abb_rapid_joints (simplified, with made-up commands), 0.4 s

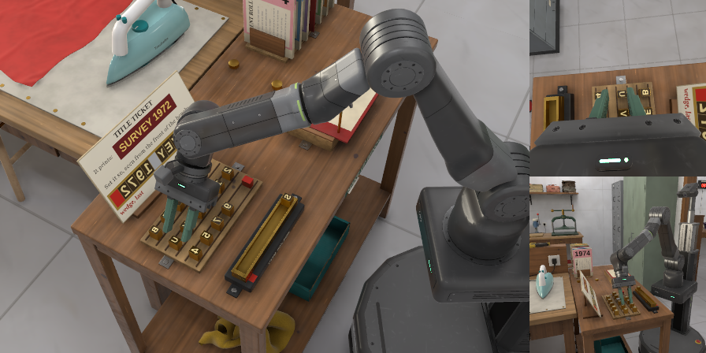R joints -2 44 66 33 56 107, 697 63 70, 27 46 -85, 86 -51 -1, 32. Torso joints 361. Base. Camera 533 725 1124, -1 -60 -80, -100 2 -1
MoveAbsJ [-1.6,44.3,65.7,32.6,56.4,107.3], v10, fine, tool0;
g_MoveTo 32.0;
Set_torso [361.3];
Set_base [0.0,0.0,0.0];

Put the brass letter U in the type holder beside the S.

MoveAbsJ [-1.9,46.0,64.3,32.8,55.7,107.4], v40, fine, tool0;
Set_base [0.0,0.1,0.0];
